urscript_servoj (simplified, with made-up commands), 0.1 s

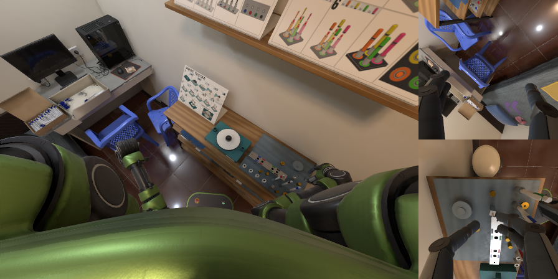R joints 63 -5 105 27 -67 144, 311 -556 163, 5 4 -100, -88 48 -3, 29, tips 0 -23 145, 12 22 147, -12 23 146. L joints 35 -18 124 -26 -106 -32, 327 461 215, 42 39 -82, -90 5 -44, 126, tips 0 75 145, 12 -74 147, -12 -74 147. Torso joints 816. Base. Camera 94 5 981, 44 4 -90, 8 -100 0
right: servoj([1.1045, -0.0908, 1.8385, 0.4654, -1.1774, 2.5081])
right: rq_move(197)
right: set_thumb([0.000, -0.023, 0.145])
right: set_index([0.012, 0.022, 0.147])
right: set_middle([-0.012, 0.023, 0.146])
left: servoj([0.6116, -0.3057, 2.1630, -0.4462, -1.8489, -0.5608])
left: rq_move(0)
left: set_thumb([0.000, 0.075, 0.145])
left: set_index([0.012, -0.074, 0.147])
left: set_middle([-0.012, -0.074, 0.147])
set_torso([0.816])
set_base([0.000, 0.000, 0.0000])

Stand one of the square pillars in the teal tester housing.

right: servoj([1.2825, 0.0000, 1.5751, 0.7596, -1.2266, 2.5093])
right: set_middle([-0.012, 0.022, 0.147])
